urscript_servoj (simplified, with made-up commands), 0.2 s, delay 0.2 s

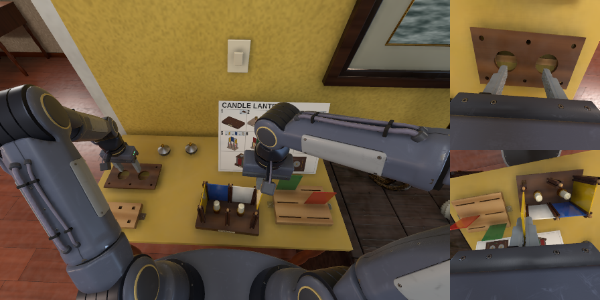R joints -12 10 27 116 -22 69 54, 311 -82 1052, 0 0 -100, 7 100 0, 2. L joints 8 35 -23 94 -7 44 -22, 457 405 873, 0 0 -100, -1 100 0, 60. Torso joints 520. Base. Camera 48 4 1528, 62 3 -78, 5 -100 0
right: servoj([-0.2017, 0.1831, 0.4793, 2.0297, -0.3829, 1.2051, 0.9340])
right: rq_move(250)
left: servoj([0.1481, 0.6150, -0.4009, 1.6371, -0.1188, 0.7675, -0.3767])
left: rq_move(117)
set_torso([0.520])
set_base([0.000, 0.000, 0.0000])

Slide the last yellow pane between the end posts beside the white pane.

right: servoj([-0.2012, 0.2176, 0.4659, 2.0794, -0.4148, 1.1288, 0.9625])
right: rq_move(254)
set_base([0.000, 0.000, -0.0002])
